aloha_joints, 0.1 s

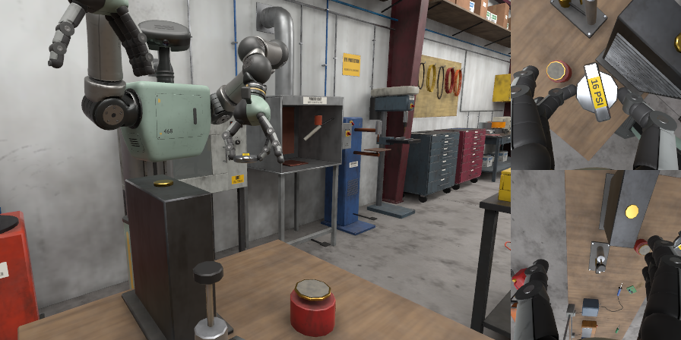R joints 158 4 139 76 68 78 118, 511 -420 566, 0 0 -100, 0 100 0, 126, tips 0 -75 145, 23 74 147, 0 74 147, -23 74 147. L joints 124 7 -110 87 -47 23 -151, 583 -134 380, 21 -42 -88, -90 -44 -1, 53, tips 0 38 145, 23 -79 145, 0 -33 146, -23 -78 145. Torso joints 862. Camera 1084 -673 474, -65 74 -18, 75 66 -2
[2.159, 0.122, -1.921, 1.521, -0.819, 0.401, -2.635, 0.42, 0.000, 0.038, 0.145, 0.023, -0.079, 0.145, 0.000, -0.033, 0.146, -0.023, -0.078, 0.145, 2.765, 0.061, 2.433, 1.324, 1.183, 1.355, 2.059, 1.00, 0.000, -0.075, 0.145, 0.023, 0.074, 0.147, 0.000, 0.074, 0.147, -0.023, 0.074, 0.147, 0.862]

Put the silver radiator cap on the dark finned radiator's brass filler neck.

[2.175, 0.043, -1.885, 1.486, -0.817, 0.439, -2.640, 0.30, 0.000, 0.031, 0.144, 0.023, -0.079, 0.145, 0.000, -0.023, 0.145, -0.023, -0.077, 0.145, 2.765, 0.062, 2.434, 1.323, 1.183, 1.355, 2.060, 1.00, 0.000, -0.075, 0.145, 0.023, 0.074, 0.147, 0.000, 0.074, 0.147, -0.023, 0.074, 0.147, 0.862]
